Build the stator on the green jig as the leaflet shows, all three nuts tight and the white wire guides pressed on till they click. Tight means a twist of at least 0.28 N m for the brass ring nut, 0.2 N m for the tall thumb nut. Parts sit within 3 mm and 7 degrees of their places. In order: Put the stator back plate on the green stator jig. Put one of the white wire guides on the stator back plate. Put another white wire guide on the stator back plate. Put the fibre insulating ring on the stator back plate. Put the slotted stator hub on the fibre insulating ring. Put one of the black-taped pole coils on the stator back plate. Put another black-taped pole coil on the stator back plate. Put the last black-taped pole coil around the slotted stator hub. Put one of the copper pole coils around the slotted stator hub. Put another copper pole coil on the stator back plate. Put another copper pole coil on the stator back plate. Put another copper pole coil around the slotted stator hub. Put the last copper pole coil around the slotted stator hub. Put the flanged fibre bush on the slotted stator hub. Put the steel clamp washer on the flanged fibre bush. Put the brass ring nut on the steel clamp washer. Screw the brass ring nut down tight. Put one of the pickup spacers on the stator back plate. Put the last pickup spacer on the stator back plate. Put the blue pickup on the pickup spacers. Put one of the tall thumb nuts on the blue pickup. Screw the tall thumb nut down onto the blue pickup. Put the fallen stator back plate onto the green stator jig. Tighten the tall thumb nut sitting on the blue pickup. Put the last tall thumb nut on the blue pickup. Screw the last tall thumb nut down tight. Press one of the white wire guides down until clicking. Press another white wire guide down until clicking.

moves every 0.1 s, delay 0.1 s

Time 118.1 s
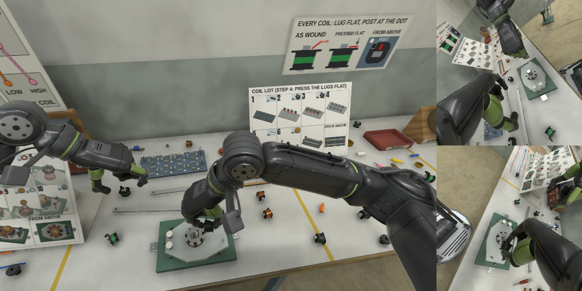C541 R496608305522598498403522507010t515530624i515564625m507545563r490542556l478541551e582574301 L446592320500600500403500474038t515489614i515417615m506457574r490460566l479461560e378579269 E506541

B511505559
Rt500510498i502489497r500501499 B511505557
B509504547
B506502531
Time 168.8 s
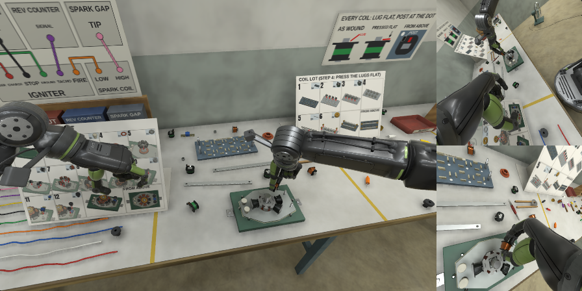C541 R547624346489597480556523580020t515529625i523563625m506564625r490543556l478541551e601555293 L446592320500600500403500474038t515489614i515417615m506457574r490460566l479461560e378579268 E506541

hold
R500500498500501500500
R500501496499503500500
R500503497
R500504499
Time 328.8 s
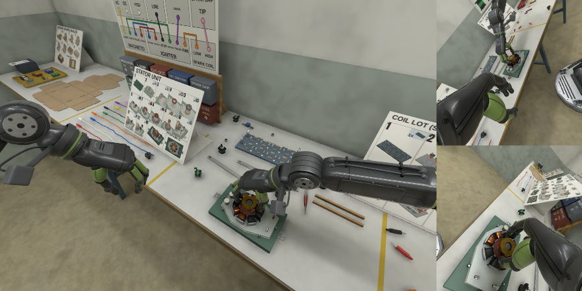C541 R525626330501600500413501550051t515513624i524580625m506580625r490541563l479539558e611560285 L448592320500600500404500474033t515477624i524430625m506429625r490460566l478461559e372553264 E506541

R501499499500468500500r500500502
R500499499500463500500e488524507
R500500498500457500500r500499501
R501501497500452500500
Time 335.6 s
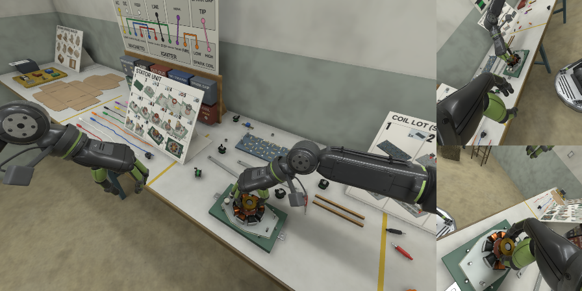C541 R524626330501600499403501525036t515519624i525569626m507571626r490540562l479540556e609564286 L448592320500600500404500474033t515477624i524430625m506429625r490460566l478461559e372553264 E506541

R501498499501533501500r500500497l500500498
R502498499500534501500t501514498i498492498m500491497r500500497l500501498
R502498499500536501500t501512498l500501498
R502498499500538500500t502513498i498491498r500501498l500501498
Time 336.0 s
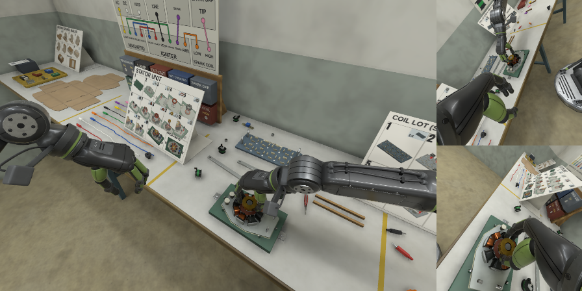C541 R525626330501600499429501570036t515519624i524569626m506571626r490540559l479540553e612561284 L448592320500600500404500474033t515477624i524430625m506429625r490460566l478461559e372553264 E506541

R502499499500544500500t502515497i498490497m500489496
R502499499500551501500l500501499e473517518
R502499498500554501500t501515497r499501499
R502499498500549500500t500511498i499493499m500493498
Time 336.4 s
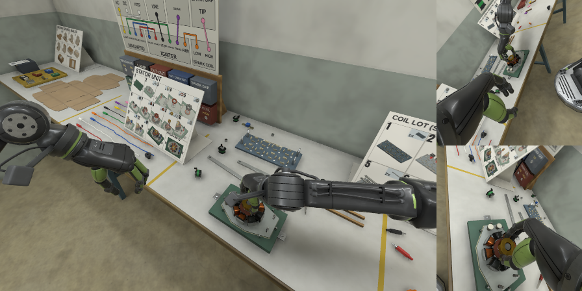C541 R525626331499600500491500600036t516519624i524569625m507570626r491541557l478541551e605569288 L448592320500600500404500474033t515477624i524430625m506429625r490460566l478461559e372553264 E506541

R501499498499526499500t500503500i500498500m500498500r501500500
R501499497499500499500t500499500i500502500m500502500r501499501l500499500
R501499497500473499500t501497500i500504500m500503500e519488491
R500499498500454499500t500495500i500506500m500506500l500499501
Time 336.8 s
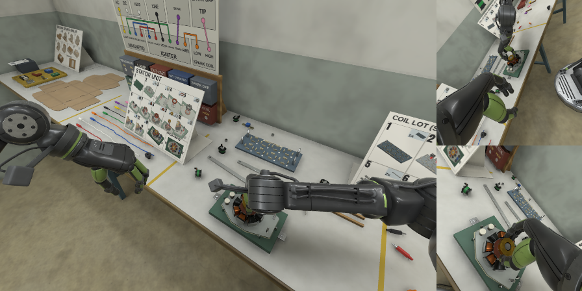C541 R525626330500600500514500599040t515517624i525572626m506573626r491541557l478541551e597573293 L448592319500600500404500474033t515477624i524430625m506429625r490460566l478461559e372553264 E506541

R500498498500447500500t500495500i499509500m500508499r499499502
R500498498501447500500t500499500i499506500m500505499r499500506l501499505e525475484
R500498499501455500500i499502500l501499504
R500498500501462501500r500499503
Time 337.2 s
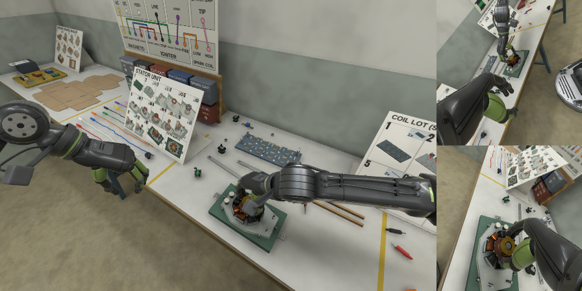C541 R525626330502600500442501581051t515513624i524580626m507580625r490540561l479540555e609564286 L448591320500600500404500474033t515477624i524430625m506429625r490460566l478461559e371553264 E506541

R500499500500466501500r500500502l500500502
R501499500500468501500r500500502
R501498500501469500500l500500502
R501499500501468500500r500500502l500500502
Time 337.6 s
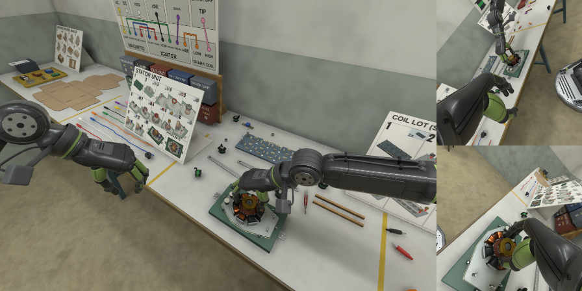C541 R525626330501600500409501542050t515514624i523579626m507580625r490540565l479540557e611557285 L448591320500600500404500474033t515477624i524430625m506429625r490460566l478461559e372553264 E506541

R500499499500465500500e490528505
R500500498500459500500e484535508
R501501497500453500500
R501500498501449500500
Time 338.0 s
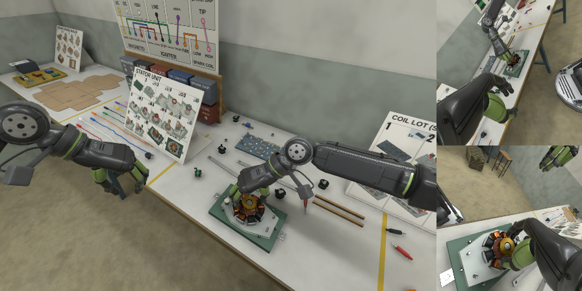C541 R524626330500600500401500486050t515514624i523579626m507580625r490540566l478540559e606566288 L448592320500600500404500474033t515477624i524430625m506429625r490460566l478461559e371553264 E506541

R500499498501447499500
R500499498501446499500
R501499498501446499500t500505500i500495500m500495500e453495523
R502500498501446498500
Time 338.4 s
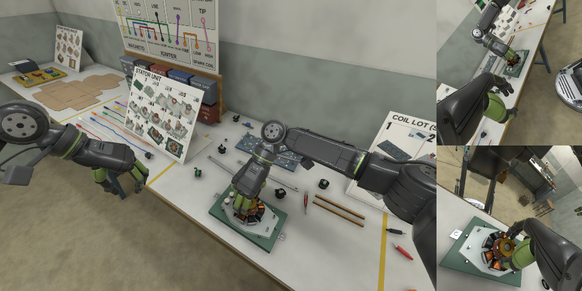C541 R524626329499600500442499419050t515514624i523579626m507580625r490540566l478540559e590569298 L448591320500600500404500474033t515477624i524430625m506429625r490460566l478461559e372553264 E506541

R502500499501453498500t499500500i500494500m500495500
R501499499i500494500m500495500
R501498499500502499500i500494500m500495500e499496501
R502499500500529499500i500494500m500495500e520499494
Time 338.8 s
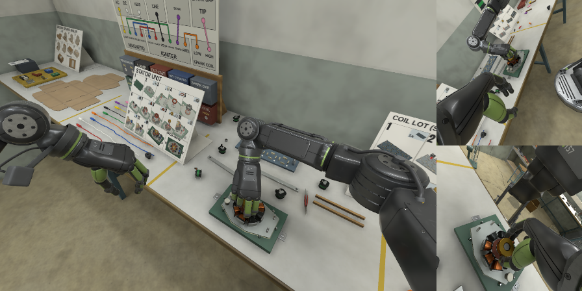C541 R525626329499600499488499401042t515514625i523571626m507572625r490540566l478540559e576568303 L448592319500600500404500474033t515477624i524430625m506429625r490460566l478461559e372553264 E506541

R502500500501547500500t500501500i500498499m500495500
R502499500500553500500m500495500
R501498501500554500500t501506499i500496499m500499499e543503479
R501499502500554500500t501512499i499492499m499495498r500501498l501500499
